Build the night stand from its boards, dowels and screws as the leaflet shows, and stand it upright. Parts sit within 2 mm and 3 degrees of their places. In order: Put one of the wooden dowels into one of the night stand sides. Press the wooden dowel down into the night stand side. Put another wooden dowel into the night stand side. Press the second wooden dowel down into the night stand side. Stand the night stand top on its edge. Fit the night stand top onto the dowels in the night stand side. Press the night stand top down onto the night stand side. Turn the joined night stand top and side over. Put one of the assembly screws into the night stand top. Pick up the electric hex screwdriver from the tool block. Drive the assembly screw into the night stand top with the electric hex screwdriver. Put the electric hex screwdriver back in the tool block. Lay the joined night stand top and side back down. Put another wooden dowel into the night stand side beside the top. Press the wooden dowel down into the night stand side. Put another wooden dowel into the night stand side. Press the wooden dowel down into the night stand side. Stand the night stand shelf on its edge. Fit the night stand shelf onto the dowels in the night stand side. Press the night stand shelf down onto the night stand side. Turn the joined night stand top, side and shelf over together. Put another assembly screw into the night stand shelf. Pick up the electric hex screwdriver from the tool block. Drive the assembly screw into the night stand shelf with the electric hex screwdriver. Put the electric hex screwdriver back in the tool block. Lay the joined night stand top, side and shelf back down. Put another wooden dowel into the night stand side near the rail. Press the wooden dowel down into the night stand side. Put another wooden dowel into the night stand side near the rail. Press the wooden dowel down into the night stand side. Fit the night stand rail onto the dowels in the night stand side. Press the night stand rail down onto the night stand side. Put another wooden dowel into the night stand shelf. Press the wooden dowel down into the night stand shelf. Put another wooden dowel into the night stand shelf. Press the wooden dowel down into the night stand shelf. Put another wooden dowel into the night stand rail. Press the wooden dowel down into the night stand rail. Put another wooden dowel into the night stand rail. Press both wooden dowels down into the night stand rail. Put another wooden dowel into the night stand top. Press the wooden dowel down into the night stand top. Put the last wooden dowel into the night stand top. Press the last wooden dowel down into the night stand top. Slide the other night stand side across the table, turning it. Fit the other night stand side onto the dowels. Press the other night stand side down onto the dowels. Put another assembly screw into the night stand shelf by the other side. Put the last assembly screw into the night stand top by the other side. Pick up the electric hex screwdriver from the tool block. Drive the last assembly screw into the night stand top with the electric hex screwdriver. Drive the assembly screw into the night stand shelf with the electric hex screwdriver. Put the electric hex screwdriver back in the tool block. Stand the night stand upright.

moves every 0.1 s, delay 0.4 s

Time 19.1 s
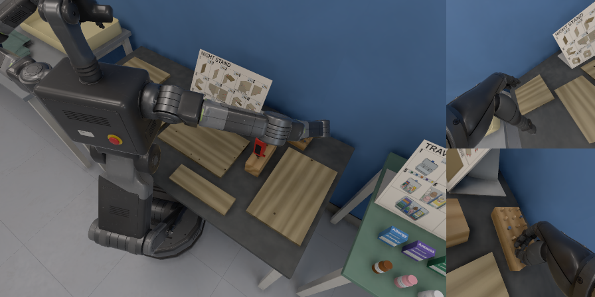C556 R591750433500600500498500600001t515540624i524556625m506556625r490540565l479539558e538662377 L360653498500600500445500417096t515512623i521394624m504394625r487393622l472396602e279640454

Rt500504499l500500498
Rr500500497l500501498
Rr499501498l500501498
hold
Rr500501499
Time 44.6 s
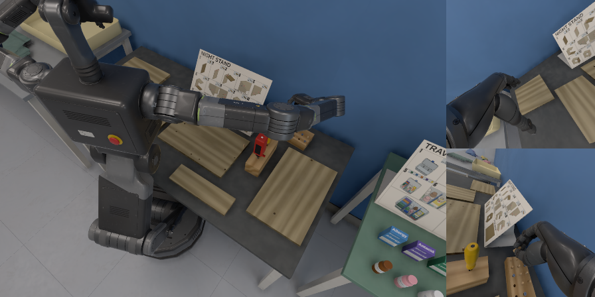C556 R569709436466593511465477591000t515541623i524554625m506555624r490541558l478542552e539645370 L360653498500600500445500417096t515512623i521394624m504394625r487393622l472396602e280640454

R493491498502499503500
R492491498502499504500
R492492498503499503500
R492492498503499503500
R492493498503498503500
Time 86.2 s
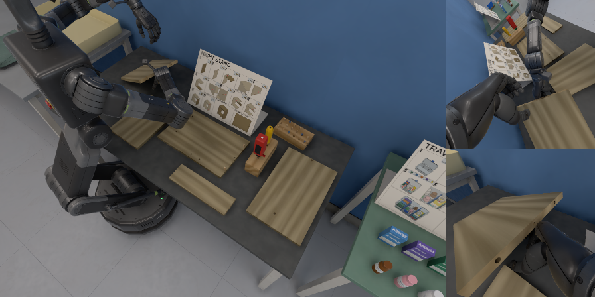C556 R405747524446584509536513592032t515514624i515579625m506544574r490540566l478539560e451697423 L406682532489599508419486557040t515481624i521426625m504426625r488425622l473423609e323656556

Rt500489498i505508498m500537511r499557523l492562524
Rr501535502l494545501
Ri501503499m500512499r501515498l500518495 L500499498
Rm500509500r500507499l501507497
Rl501504498
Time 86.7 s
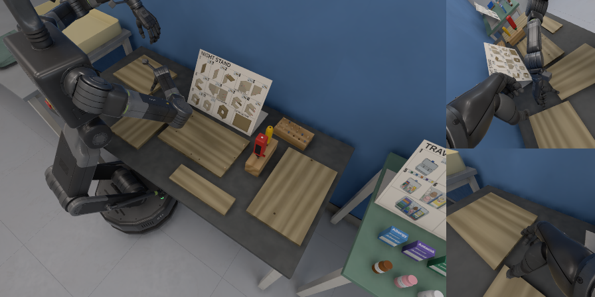C556 R405747524446584509536513592084t515492624i519601626m504582625r487570620l477554603e451697424 L406682532489599508419486557040t515481624i521426625m504426625r488425622l473423609e323656556

Rl500504498
hold
hold
hold
hold
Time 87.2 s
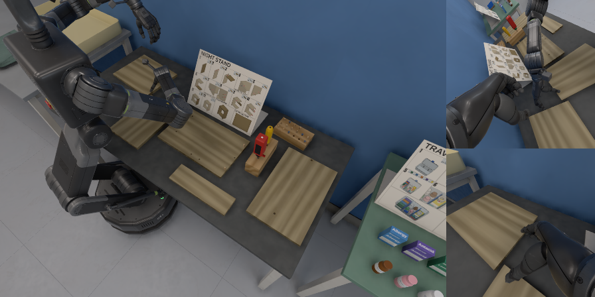C556 R405747524447584509536513592096t515488623i521606624m504606625r488607622l472602604e451697424 L406682532489599508419486557040t515481624i521426625m504426625r488425622l473423609e323656556

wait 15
R507490494t500508501i500494501m500496500r500496500l500497502 L495496506498506497500t500502500i500498500m500498500r500498500l500498500
R513481489t500514501i500488501m500491500r500491500l500493504e516488491 L491495513496511494500
R517476488t500515501i500486501m500488500r500489500l500491505 L488499516494515492500m500498500
R513480489t500513500i500488500m500488500r500489500l500491504 L489505511493514493500
R508487493t500513500i500489500m500488500r500489500l500490503 L492506505495510495500
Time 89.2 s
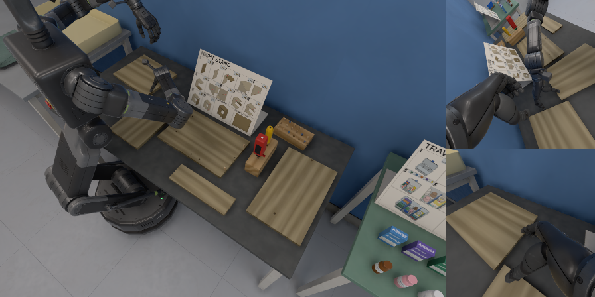C556 R405747524447584509536513592096t515488623i521605624m504606625r488607622l472604602e451697423 L406682532489599508419486557040t515481624i521426625m504426625r488425622l473423609e323656556

Rt500513500i500489500m500488500r500489500l500492502
Rt500507500i500490500m500488500r500489500l500492501
Rt500504500i500495500m500495500r500490500l500494500
Ri500497500m500495500r500495500l500495500
Rt500503500i500498500m500499500r500497500l500496500
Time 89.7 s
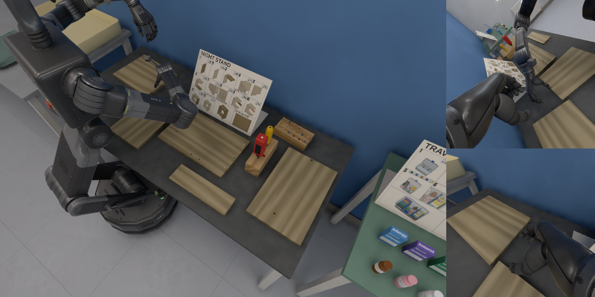C556 R411739520447584509536513592061t515510624i521585626m504588625r488589622l472589609e458692419 L402683537500600500431500573044t515482624i521424625m504424625r488423622l472421609e316660556

R500499499t501513498i500492499m500496499
Rt500502500i500498500m500499500
Rt500497500i500502500m500499500
hold
hold
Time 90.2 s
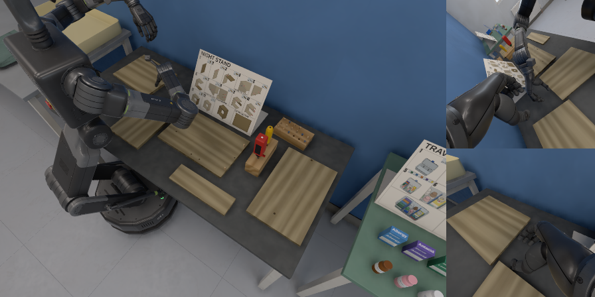C556 R411739520447584509536513592045t515518624i521576626m504579625r488578622l472580609e458692419 L402683537500600500432500573044t515482624i521424625m504424625r488423622l472421609e316660556

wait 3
Rt500499500i500501500m500499500
Rt500494501i499508501m500490495r500495498l501499500
Rt500484502i497518501m500478482r500480489l503486498
Rt500476500i495524499m501470464r502464466l506466485
Rt500478498i495520497m502478461r502471455l506461463
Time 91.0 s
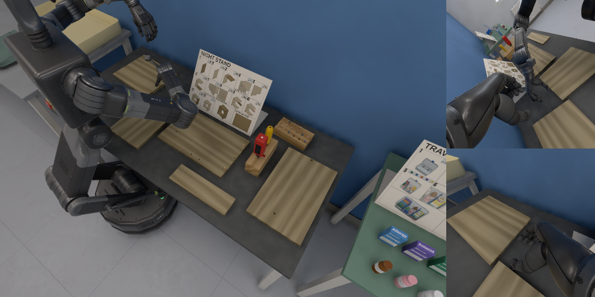C556 R411739520447584509536513592045t515517624i521577625m504577625r488578622l472580609e458692419 L402683537500600500432500573044t515482624i521424625m504424625r488423622l472421609e316660556

Rm502490470r502486460l503477456
Rt500494498l501494471
Rl500500489
Rm500500498r500500498l501500498
Rr500500498l501500498 B500500496
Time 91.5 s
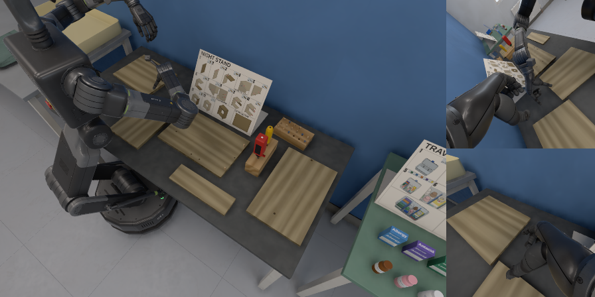C556 R411739520447584509536513592068t515491624i516604624m506544584r490541581l479539582e458692419 L402683537500600500432500573044t515482624i521424625m504424625r488423622l472421609e316660556

B500500482
Rl500500498 B500499464
B500499452
B500499451
Rl500501499 B499499461
